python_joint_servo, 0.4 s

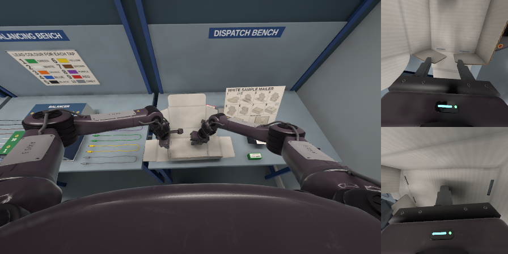R joints 52 21 -90 60 -45 -2 120, 475 -31 15, 0 42 -91, 0 -91 -42, 0. L joints 67 32 -102 90 -60 -26 53, 457 123 96, 16 0 -99, -99 2 -16, 66. Torso joints 945. Base. Camera 116 -3 792, 53 -2 -85, -3 -100 0
right.servo_j([0.901, 0.371, -1.576, 1.054, -0.787, -0.032, 2.088])
right.gripper.move(0.000)
left.servo_j([1.177, 0.565, -1.784, 1.575, -1.040, -0.462, 0.917])
left.gripper.move(0.066)
torso.move(0.945)
base.move(0.000, 0.000, 0.000)

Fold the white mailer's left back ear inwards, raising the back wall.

right.servo_j([0.896, 0.353, -1.584, 1.017, -0.783, -0.025, 2.080])
left.servo_j([1.149, 0.551, -1.799, 1.537, -1.014, -0.450, 0.893])
left.gripper.move(0.046)
torso.move(0.943)
